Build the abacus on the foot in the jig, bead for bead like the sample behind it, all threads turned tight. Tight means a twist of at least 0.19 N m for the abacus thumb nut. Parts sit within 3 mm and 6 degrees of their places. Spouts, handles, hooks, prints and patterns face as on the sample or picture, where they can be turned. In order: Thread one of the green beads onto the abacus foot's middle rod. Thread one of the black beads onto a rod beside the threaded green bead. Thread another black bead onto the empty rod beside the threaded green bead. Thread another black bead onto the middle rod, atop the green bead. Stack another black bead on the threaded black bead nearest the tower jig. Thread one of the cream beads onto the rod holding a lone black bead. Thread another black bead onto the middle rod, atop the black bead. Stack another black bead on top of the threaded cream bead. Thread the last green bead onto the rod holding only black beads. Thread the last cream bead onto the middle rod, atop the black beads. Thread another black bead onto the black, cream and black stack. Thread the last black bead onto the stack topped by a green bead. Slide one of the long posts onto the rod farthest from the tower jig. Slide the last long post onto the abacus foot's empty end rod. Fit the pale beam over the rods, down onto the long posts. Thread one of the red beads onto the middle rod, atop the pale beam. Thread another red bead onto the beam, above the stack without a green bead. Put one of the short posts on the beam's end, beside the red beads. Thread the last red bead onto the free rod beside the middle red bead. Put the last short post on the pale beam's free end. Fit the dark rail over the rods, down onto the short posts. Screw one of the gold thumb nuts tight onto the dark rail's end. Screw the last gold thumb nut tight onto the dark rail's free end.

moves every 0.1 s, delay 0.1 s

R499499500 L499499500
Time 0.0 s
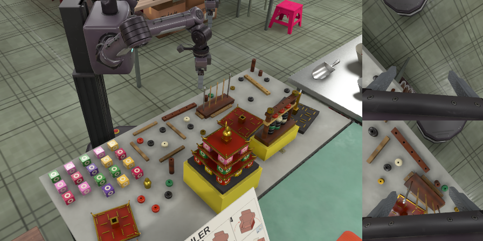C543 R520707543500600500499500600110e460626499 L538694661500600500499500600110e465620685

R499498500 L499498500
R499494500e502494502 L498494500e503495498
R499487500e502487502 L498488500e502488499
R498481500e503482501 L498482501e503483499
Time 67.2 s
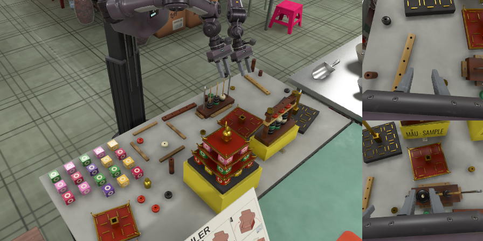C543 R551706551531587461423500437027e494606528 L583728587531587461423500437038e558629679

hold
hold
hold
R499503500
R499506500
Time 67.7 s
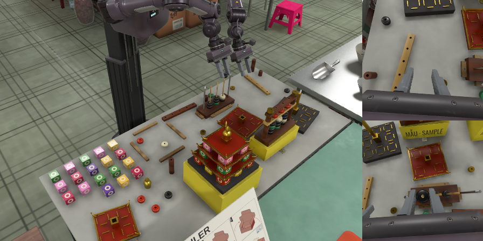C543 R550707550531587461423500437027e494606527 L583728587531587461423500437038e559629679

R499507500
R499506500
R498508500
R498511500
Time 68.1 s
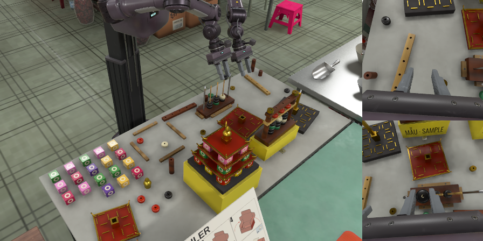C543 R551710550531587461422500437027e495607528 L583729587531587462423500437038e559629679

R498521500
R498531499
R499538500
R499539500
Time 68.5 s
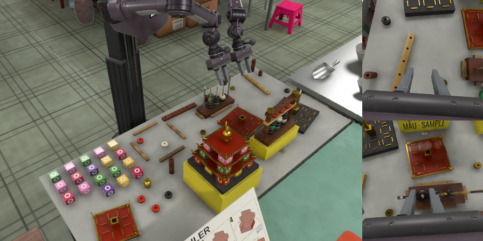C543 R550717551531587461422500437027e497613529 L583728587531587461423500437038e559629679

R498531500
R498520500
R498509500
hold
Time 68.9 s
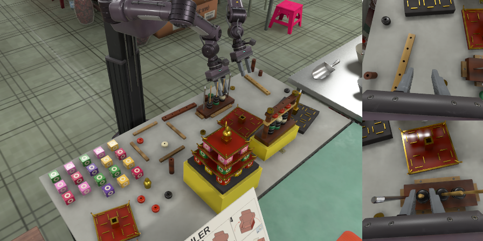C543 R551732551531587461422499437027e499623531 L583729587531587462423500437038e559629679

hold
R499499500500500500510
R499499500500500500504
hold
hold
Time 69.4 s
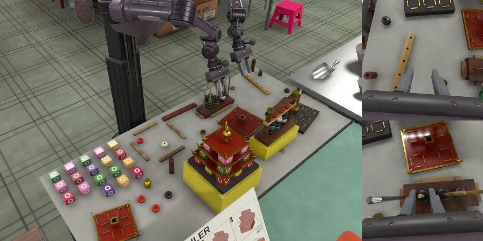C543 R551733551531587461423500437027e500623531 L583728587531587461423500437038e559629679

hold
hold
hold
hold
R497488501 L498499500500500500496
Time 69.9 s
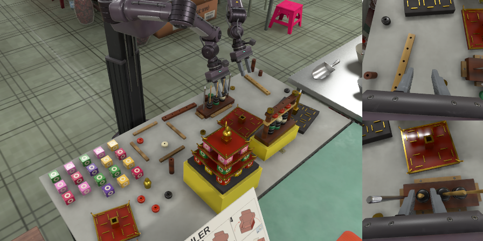C543 R551733551531587461423500437031e500623531 L583728587531587461423500437038e559629679

R494475505 L498497500
R489464512 L497489501
R483457517 L495479503
R479454511e491462500 L488473505
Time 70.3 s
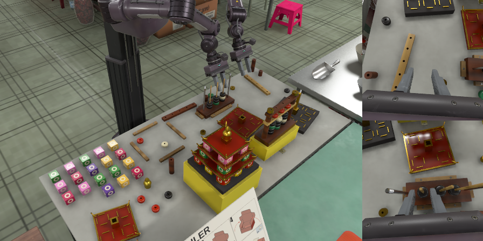C543 R549726552531587461423500437031e498618530 L583728587531587462423500437038e558628680

R478455499e485452500 L479472506
R476462480e477456488 L467480499
R475471464e470469472 L458491490
R475483455e468483463 L457504482
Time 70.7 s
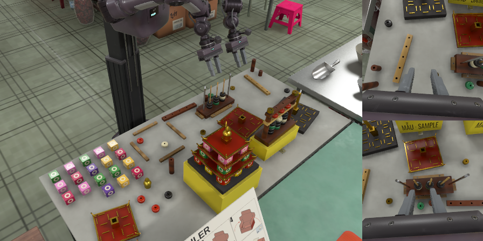C543 R541707555532586461423500436031e492600528 L577717589531587461423500437034e556624684

R474492451 L459514478
R473499452 L462520477
R473504454 L464523477e509513455
R472508456e460511461 L466526476
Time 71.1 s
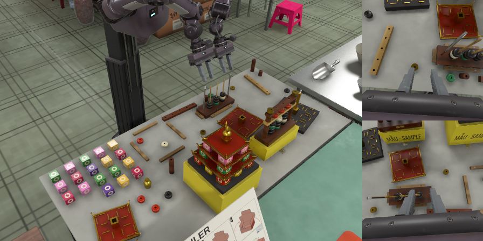C543 R528701532532587461423500437031e476594511 L557721580531587462423500437034e561627670

R471512457e454525456 L468528476
R470517458e448538456 L472526478
R470520459500500500500e440545461 L477522480
R470522461e435548470 L483517485
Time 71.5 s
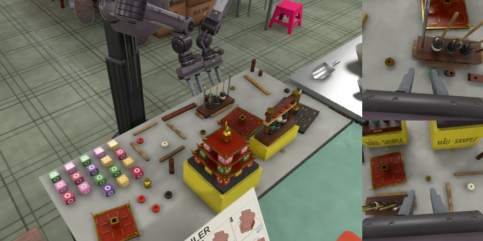C543 R516706513532587461423500436031e456604493 L543733570531587462423500437034e562635650

R469524463e430547481 L488511491
R469526466e430543493 L494505497
R468528468e434536503
R468530470e441526507
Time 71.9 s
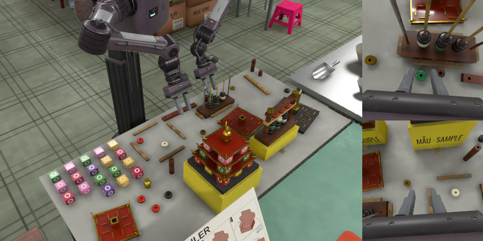C543 R503717497532587462423500437031e425624484 L538739564531587462423500437034e560640643

R468532472e451516512
R471531477e464510512
R474529481
R480522488
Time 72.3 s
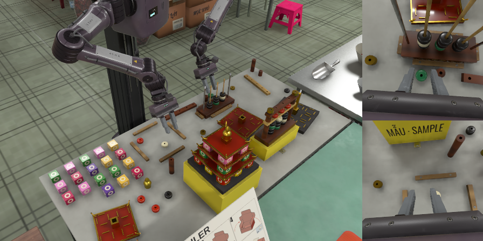C543 R489731484531587461422500437031e403633489 L538739565531587462423500437034e560640643

R486515493
R493508498
hold
hold
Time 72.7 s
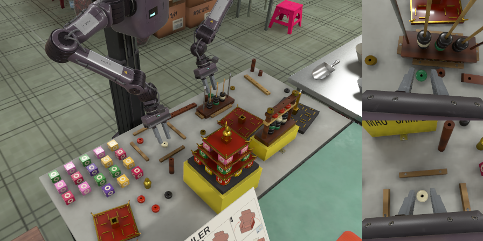C543 R483739480532587461423500437031e398634491 L538739565531587462423500437034e560640643

hold
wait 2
R501498502 L500500502
R502498502
R501499502
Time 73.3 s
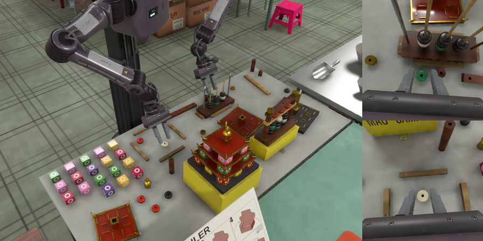C543 R483739480532587461423500437031e398634491 L538739565531587462423500437034e560640643

hold
hold
L499507501
L499515501
L500517501
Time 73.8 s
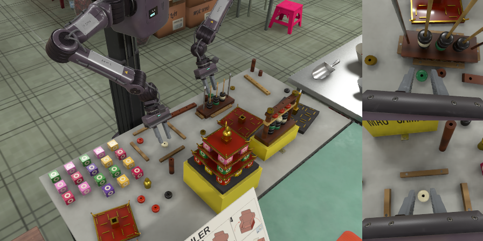C543 R483739480532587461423500437031e399634491 L538740565531587462423500437034e560641643

L501514501
L500508502
hold
hold
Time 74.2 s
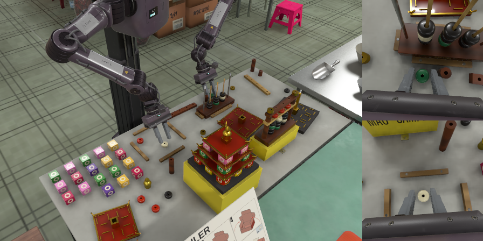C543 R483739480532587461423500437031e399634491 L538746565531587462423500437034e559644642

L499499501
L499500501499500500466
hold
hold
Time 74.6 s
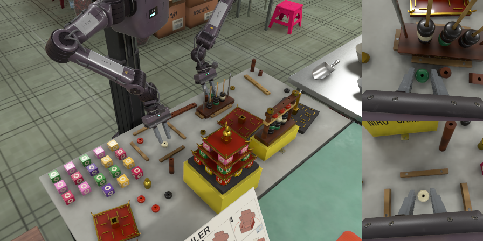C543 R483739480532587461423500437031e399634491 L538747565531587461423500437034e559644642

L500499501
hold
hold
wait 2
L500489501
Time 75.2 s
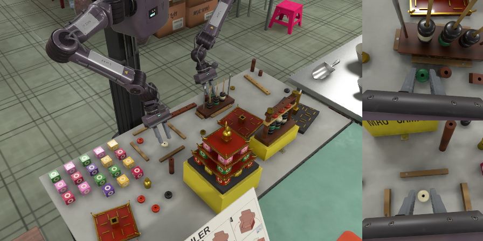C543 R483739480532587461423500437031e399634491 L538747565531587461423499437027e559644642

L500478501
L499467501
L498458499
L498453495e501477495
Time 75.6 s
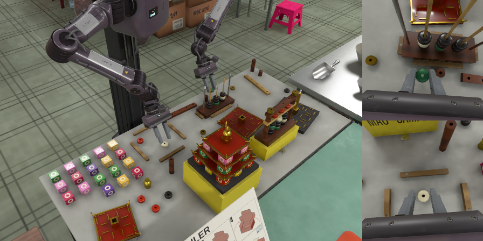C543 R483739480532587461423500437031e399634491 L538736565531586461422499437027e560641644

L497454490e500476488
Re503498499 L496456483e497478483
L495459477e496481478
L495465471
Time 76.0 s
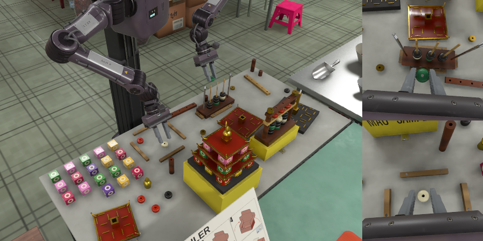C543 R483739480532587461423500437031e398634491 L537718560531587461422499437027e561631641

L495472466
L496482465500500499500
L496492467
L497498475
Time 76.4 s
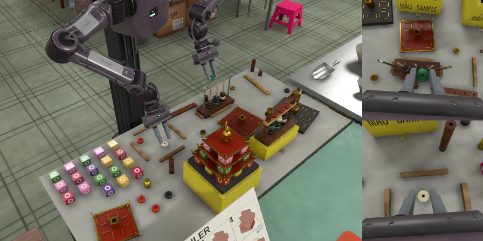C543 R483739480532587461423500437031e399634491 L535706544532587462423500437027e557625628

L498501484
L499502493
hold
hold
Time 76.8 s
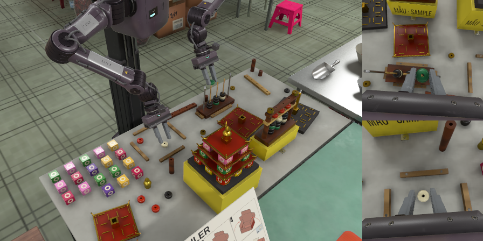C543 R483739480532587461423500437031e399634491 L534706537532586461423500437027e554626622

hold
R500501501500500500515 L499502501
R500502501 L499506502
R499504501 L500507502
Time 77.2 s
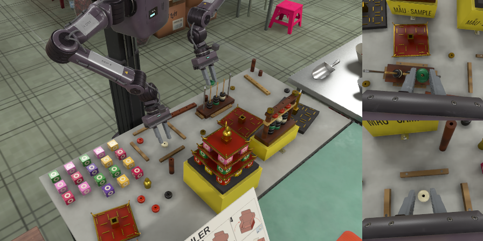C543 R483739480532587462423500437031e399634491 L534707537532586461423500437027e554626622

R499506501 L500506502
R500508501 L500507502
R500509501 L500511501
R499511502 L500521501
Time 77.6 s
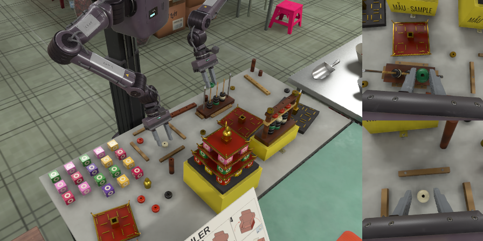C543 R483743480532587461423500437046e401634490 L534711537532586461423500437027e554628622

R499511502 L499532502
R499506501 L499538502
L500538501
L500530501e496514496
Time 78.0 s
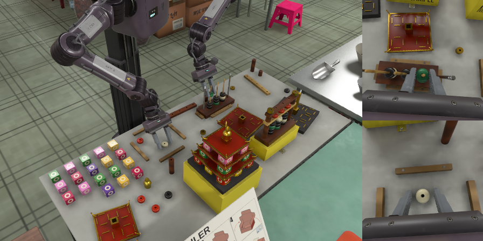C543 R483747480532587462423500437046e403635489 L534726537532587461423500437027e553635620

L499520502e497508497
R500499501 L499509502
hold
L500499501
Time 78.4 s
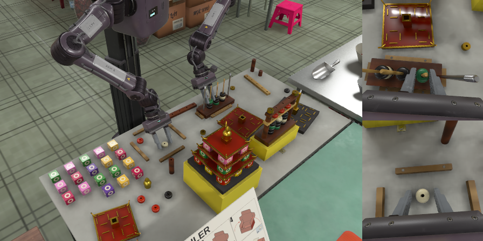C543 R483747480532587462423500437046e404635489 L534733537532586461423500437027e552640620

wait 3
R500499501500500500460 L499499501500500500510
R500499501500500500460 L499499502500500500504
R500499501500500500460
hold
R499499501499500500460 L500499501
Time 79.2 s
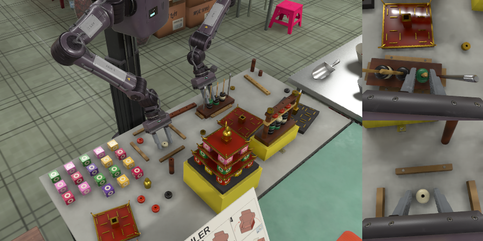C543 R483747480532587462423500437041e404635489 L534733537532587461423500437027e552640620

hold
R500499502500500500500
hold
R500499501
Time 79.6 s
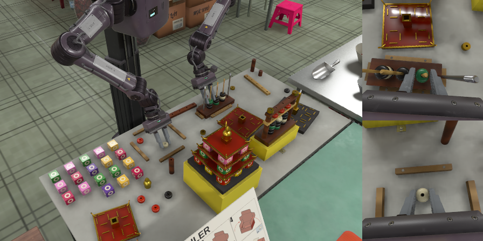C543 R483747480532587461423500437027e404635489 L534733537532587461423500437031e552640620

hold
R499499501
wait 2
R502487503 L498489503
R506474505 L496478508
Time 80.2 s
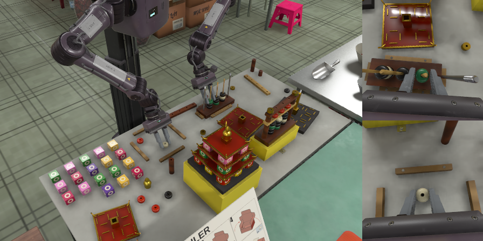C543 R483746480532587461423500437027e404635489 L534733537532587461423500437031e552640619

R515465512 L494472519
R524460519 L494473530
R530460523 L507480539500498500500
R533464526 L521489542
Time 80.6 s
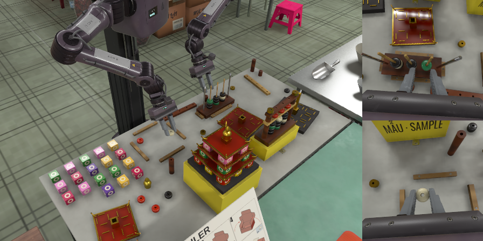C543 R491731486532587462423500436027e404633489 L532722546532586461423500437031e555634625

R536467529 L532497540500498500500
R536469530 L539501536500497500500e512492547
R535472532 L543504530e507493545
R535474534e566487502 L544505525500498500500
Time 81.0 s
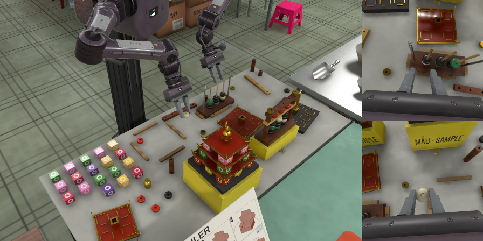C543 R507717498532587462423500436027e424631484 L548721563534586462425500433031e561630645

R535477537e569476510 L546507521500497500500
R535480538e568467518 L548508518
R534483539e564461527 L549509515500498500500
R534485541e560462535 L550509513500497500500
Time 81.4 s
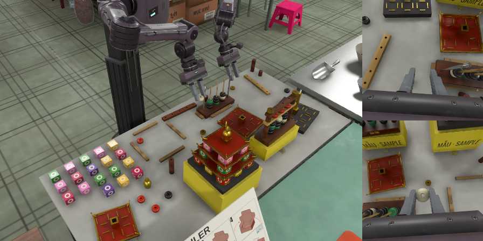C543 R521708511532587461423500437027e453621488 L566724570534587464427500432031e562629661

R533489544e555466542 L550509510500497500500
R530494545e550468549 L549510507500498500500
R526499543e542480547 L550510505500498500500
R521503539e533496537 L550509503500498499500
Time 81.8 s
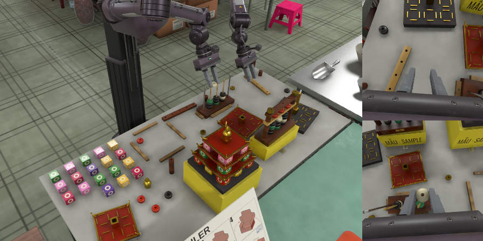C543 R537704532531587461422499437027e478605506 L591729575535587465430500429031e562631665

R513506531e523505525 L549509501500497499500
R506506521e515503519 L549510499500497500500
R501504510e508500512 L549509499500498500500
L548509499499498499500
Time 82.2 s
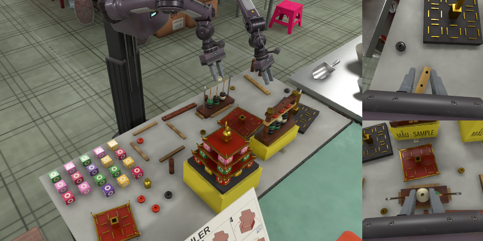C543 R543706544531587461423500437027e489604519 L614734575536587467433500426031e562634659

L545509500500498499500
L539508500500498500500
L529505500
L520503501
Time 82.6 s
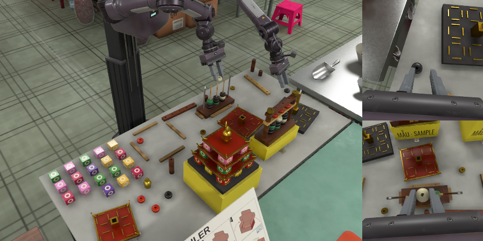C543 R543706544531587461423500437027e489604520 L633738575537587467435499424031e561640647

L509500501
L501499501
hold
hold
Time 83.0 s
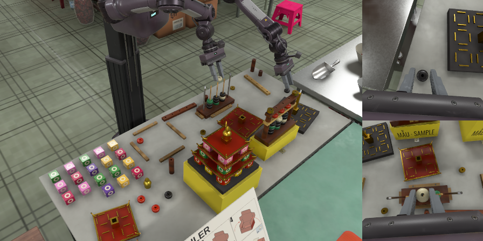C543 R543706544531587461423500437027e489604520 L637739575537587467435499424031e560643642

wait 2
R498500499 L497498500
R497500498
R497500498 L497497500
hold
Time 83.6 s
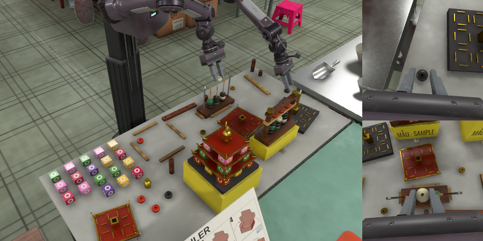C543 R542707544531587461423500437027e489604520 L637739575537587467435500424031e560643643

hold
L498499500
R499500500 L498500500500500499515
R498503500 L498501500
R497506501 L498502501
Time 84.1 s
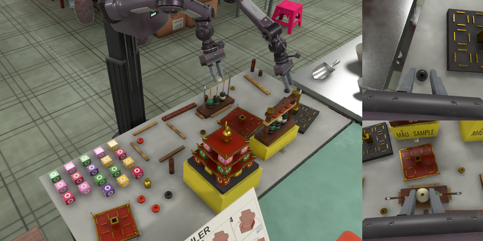C543 R542707544531587461423500437027e489604520 L637739575538586467435500424031e560643643

R498507501 L498503500
R498507500 L498505500
R498508500 L498508500
R499512500 L498510500
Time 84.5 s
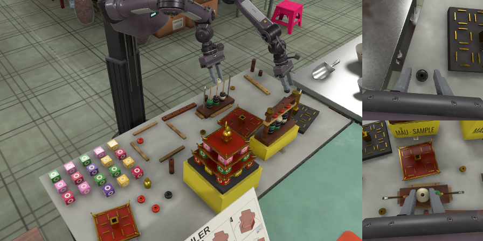C543 R542710544531587461423500437027e490606520 L637741575538586467435500424046e559645642

R499520500 L498511500
R498528500 L498509500
R498532500 L497505501
R499530500 L497500500500500500500
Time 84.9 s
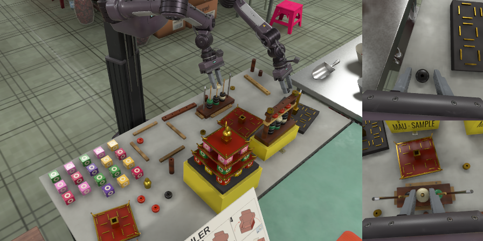C543 R542719544531587461423500437027e493612521 L637746575538586467435500424046e558649639

R498523500
R498515499e504509504
R499506500
L498498501
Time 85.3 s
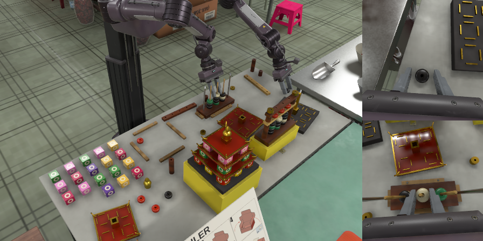C543 R542729544531587461423500437027e495619523 L637747575538587467435500424046e558649639

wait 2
R498499500500500500510 L497498500500500500460
R498499500500500500504 L498498501500500500460
L498498501500500500460
hold
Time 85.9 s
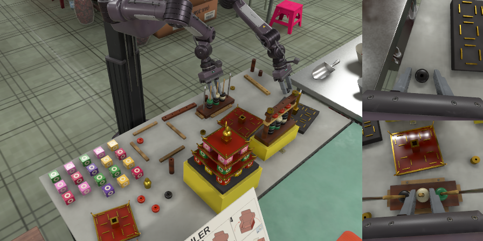C543 R542730544531587461423500437027e495619523 L637747575538587467435500424046e557649639

L497499500500500500460
L498499500500500500472
hold
hold
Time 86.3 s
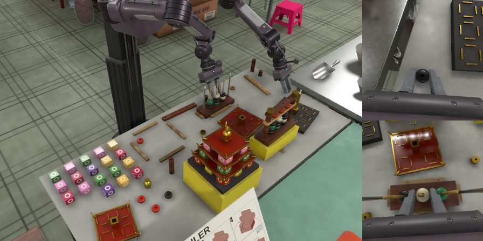C543 R542730544531587461423500437031e495619523 L637747575538587467435499424027e557649638

L497499501
hold
hold
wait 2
R497488502500500499507 L496488499
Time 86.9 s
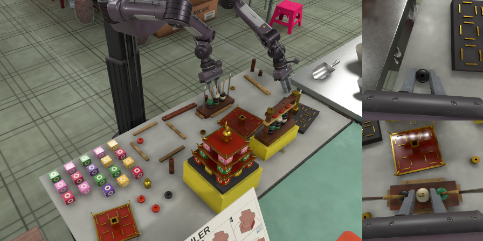C543 R542730544531587461423500437031e495619523 L637747575538587467435500424027e557649638

R493475506 L492477497
R486465513500500500500 L482467490500501499500
R479461518e495475504 L471465483500502500500
R473460506500501500500e488463501 L465467478500502500500
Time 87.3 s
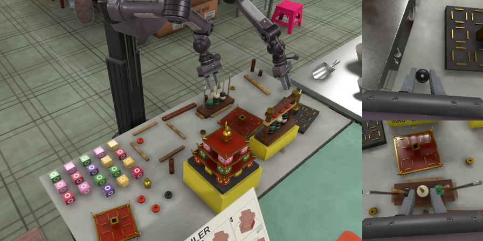C543 R539721547532587462423500437037e494613523 L634739573538586467434500425027e560642644

R470463488e479463490 L461472477501503500500
R471472469500502500500e470473474 L459475476501503500500
R472481457e463484465 L458477475500503500500
R473489452500502501500e459491462 L457479476500503500500
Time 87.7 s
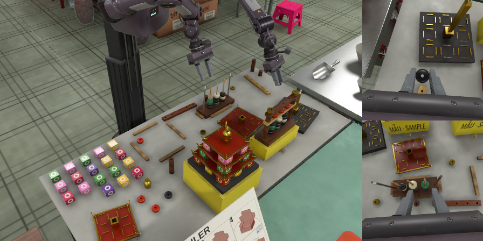C543 R528705544532586461422500438038e485598518 L618726563537587466431500427027e562633648

R475494451500502500500e455498461 L457479478500503500500
R476497451500502500500e451507460 L456480479
R477500450500502500500e447513463 L454482480500502501500
R478503450499502500500e444520466 L453483482500503501500
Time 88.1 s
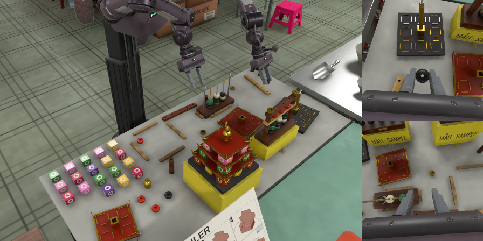C543 R517702522530587460420500440038e464597501 L599717553536586464429500430027e561628646

R478505450499502500500e439532468 L453483484500503500500e497490486
R479507450500502500500e433543472 L453484486500503500500
R479508449500502500500e435544482 L452485488500503500500
R479510449500502500500e440542492 L450487493500503500500
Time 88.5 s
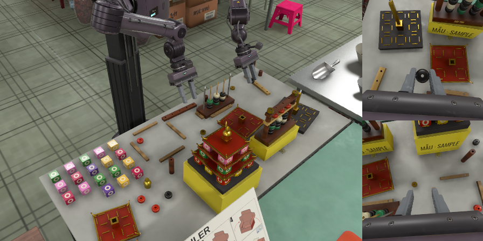C543 R509704503529587460419500442038e437610487 L581711546534586463426500433027e560623642

R481510451499502500500e447537500 L451489499500503500500
R481511451499502500500 L456493508
R482512451499502500500 L463498515500501501500
R483514452500502500500 L475501517500501501500
